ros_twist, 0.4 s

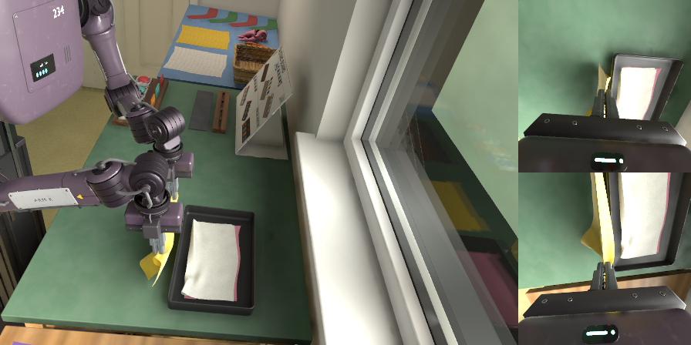R 436 -132 132, 9 3 -100, 96 26 9, 2. L 391 41 132, 9 2 -100, 96 25 9, 2. Base. Camera 693 -688 846, -10 78 -61, 96 25 16

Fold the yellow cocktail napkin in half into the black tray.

right_twist: {linear: {x: 0.046, y: 0.010, z: -0.029}, angular: {x: -0.03, y: 0.06, z: -0.01}}
right_gripper: {position: 0.000}
left_twist: {linear: {x: 0.044, y: 0.010, z: -0.028}, angular: {x: 0.00, y: 0.08, z: 0.00}}
left_gripper: {position: 0.000}
cmd_vel: {linear: {x: 0.000, y: 0.000}, angular: {z: 0.000}}
